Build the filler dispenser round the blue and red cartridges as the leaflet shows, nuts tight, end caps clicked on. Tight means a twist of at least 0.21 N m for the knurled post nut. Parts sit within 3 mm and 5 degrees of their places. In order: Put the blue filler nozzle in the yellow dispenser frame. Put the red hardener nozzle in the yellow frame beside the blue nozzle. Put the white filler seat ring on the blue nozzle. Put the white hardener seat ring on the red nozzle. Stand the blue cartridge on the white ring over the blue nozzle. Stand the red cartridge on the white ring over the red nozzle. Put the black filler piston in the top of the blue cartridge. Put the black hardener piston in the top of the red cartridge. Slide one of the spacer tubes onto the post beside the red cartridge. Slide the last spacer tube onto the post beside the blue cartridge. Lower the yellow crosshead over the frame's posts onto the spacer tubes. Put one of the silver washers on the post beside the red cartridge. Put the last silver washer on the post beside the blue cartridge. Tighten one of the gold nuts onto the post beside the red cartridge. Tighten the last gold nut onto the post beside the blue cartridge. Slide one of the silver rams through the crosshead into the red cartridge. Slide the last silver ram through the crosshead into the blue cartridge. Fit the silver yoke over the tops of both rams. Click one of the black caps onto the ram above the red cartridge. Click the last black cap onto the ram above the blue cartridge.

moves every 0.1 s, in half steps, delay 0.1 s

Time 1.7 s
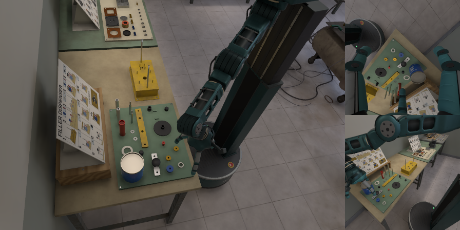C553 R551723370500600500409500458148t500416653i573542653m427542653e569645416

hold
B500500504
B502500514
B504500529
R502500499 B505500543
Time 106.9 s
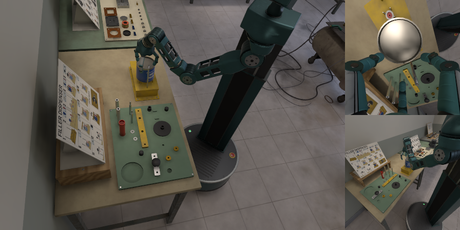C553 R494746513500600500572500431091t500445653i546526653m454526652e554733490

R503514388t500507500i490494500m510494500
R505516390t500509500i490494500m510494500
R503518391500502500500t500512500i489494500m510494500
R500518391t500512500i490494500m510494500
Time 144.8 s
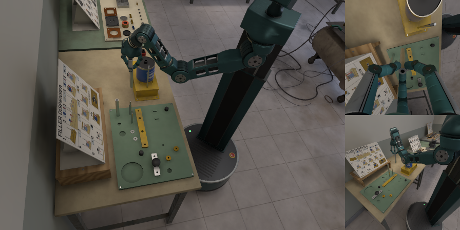C553 R479723488500600500586500449010t500487651i512507651m487507651e539715475

R483464609500510500500
R480464609500518500500
R481464610501524501500
R484462610501526501500
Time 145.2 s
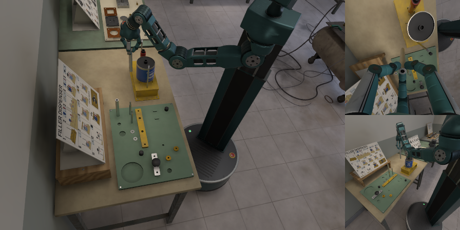C553 R475716511501600499581499441010t500487651i512507651m487507651e536705489

R490462610501528501500
R495462610501528501500
R505464609501526501500
R519462606501524501500
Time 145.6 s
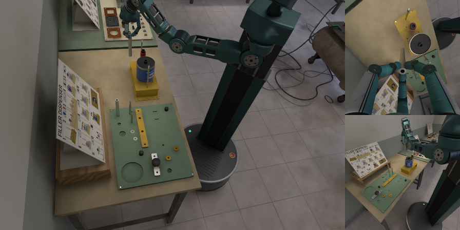C553 R473709533501600500568499427010t500487651i512507651m487507651e535691501

R532462605501520501500
R545464596501516501500
R554468584501512501500i473486480m528483478
R549482559500508500500
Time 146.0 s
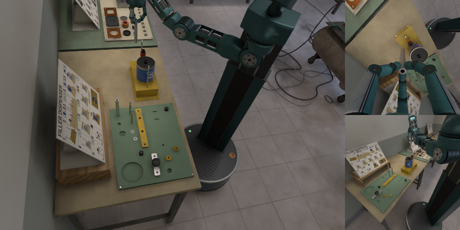C553 R480701554500600500558500418010t500487651i512507651m487507651e539680512

R536496537
R518502516i473486480
R506502506i473486480
Ri473486480
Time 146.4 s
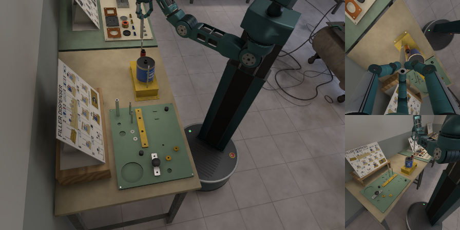C553 R487700561500600499556499417010t500487651i512507651m487507651e542680518

Ri473486480
R503500500i473486480
R504506507i473486480
R505514514499502501500i473486480
R505514514i473486480m528483478
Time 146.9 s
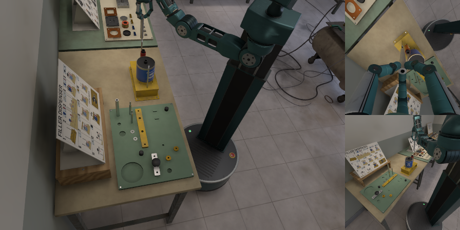C553 R487701562500600500556499417010t500487651i512507651m487507651e542681518

R503512509499500501500i473486480m528483478
R501512501i473486480m528483478
R500516500i473486480m528483478
R500518500i473486480m528483478
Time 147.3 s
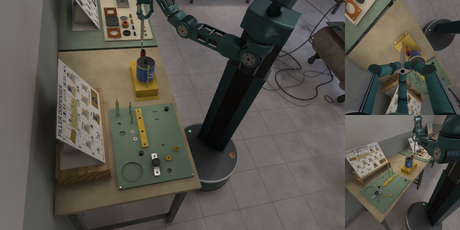C553 R487704564500600499556499417010t500487651i512507651m487507651e543683520

R496518501i473486480m528483478
R496516501t499521487i473487480m528483478
R496516501t499521487i473487481m528483478
R499516501t499521487i473487481m528483478
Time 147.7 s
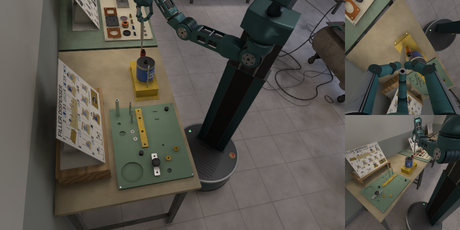C553 R487707564500600499556499417010t500487651i512507651m487507651e544685519

R500516500t499521487i473487481m528483478
R500510500t499521487i473487481m528483478
Rt499521487i473487481m528483478
Rt499521487i473487481m528483478
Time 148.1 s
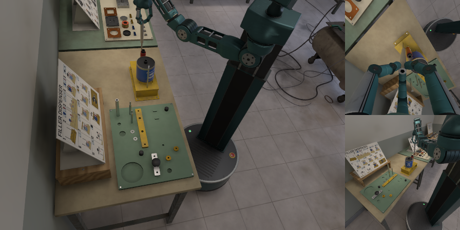C553 R487710564500600499556499417010t500487651i512507651m487507651e544687519

Rt499521487i473487481m528483478
R501502499t499521487i473487481m528483478
R504520499t499521487i473487481m528483478
R506542497t499521487i473487481m528483478
R506574497t499521488i473487481m528483478
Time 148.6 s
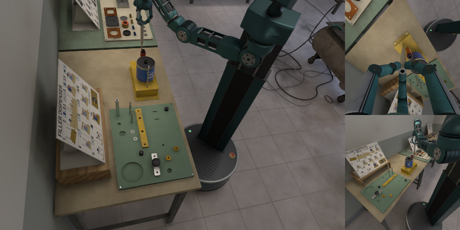C553 R487713564500600499556499417010t500487651i512507651m487507651e544689519

R501596499t499521488i473487481m528483478
R501608499t499521487i473487481m528483477
R500606500t499521487i473487481m528483478
R500598500t499521487i473487481m528483478
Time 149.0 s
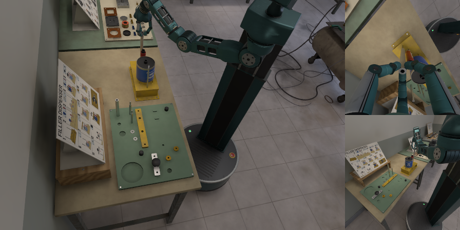C553 R488733564500600499556499417010t500487651i512507651m487507651e547702517

R500584500t499521487i473487481m528483478
R500558500t499521487i473487481m528483478
R500536500t499521487i473487481m528483478
R500518500t499521487i473487481m528483478
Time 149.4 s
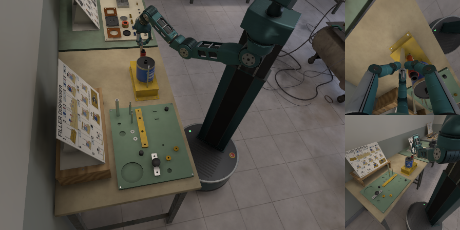C553 R488748564500600499556499417010t500488651i512507651m487507651e550711515

R500508500t499521487i473487481m528483478
Rt499521487i473487481m528483478
Rt499521487i473487481m528483478
Rt499521488i473488481m528483478
Rt499521488i473488481m528483478
R500500500t499516491i479490487m522486485
Rt500506497i492497496m508495496
Rt500499500i501500500m499500500
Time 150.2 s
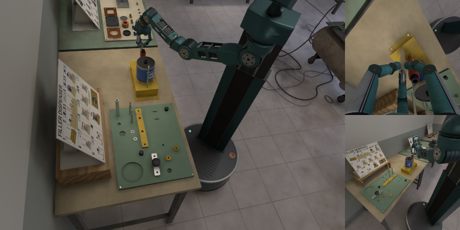C553 R488750564500600499556499417011t500487651i512507651m487507651e550712515

Rt500499500
Rt500499500i501501500m499501500
Rt500498500i501501500m499501500
Rt500494500i505503500m495503500
Rt500493500i506503500m494503500
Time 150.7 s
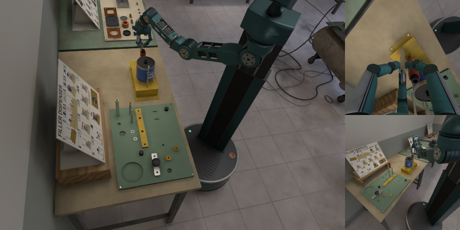C553 R488750564500600499556499417017t500484652i515508652m485509652e550712515

Rm496502500
Rt500497500
R500496500
R500480500t500499501
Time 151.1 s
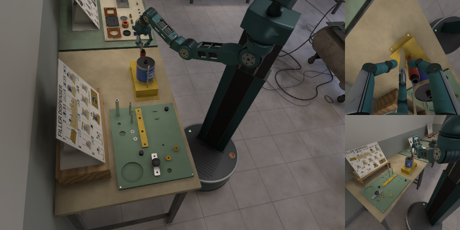C553 R488750564500600499556499417029t500478652i520511652m480511652e550712515

R500460500
R499444499
R499442493
R495456474
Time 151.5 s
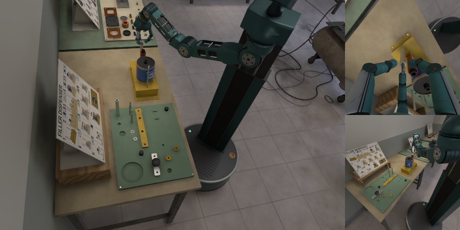C553 R487741564499600499556499417029t500477653i520512652m480511652e549709516

R489480455
R480500428499498499500
R475510408
R475516396501498499500
